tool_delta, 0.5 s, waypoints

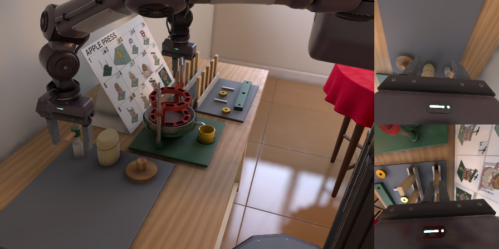R -6 548 1163, 0 100 0, -94 0 34, 11. L -250 510 683, 0 100 0, -97 0 24, 74. Base. Camera 663, 3 55 84, 100 -5 0

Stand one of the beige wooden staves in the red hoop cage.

R508500443500500500497 L500500500 B500500500
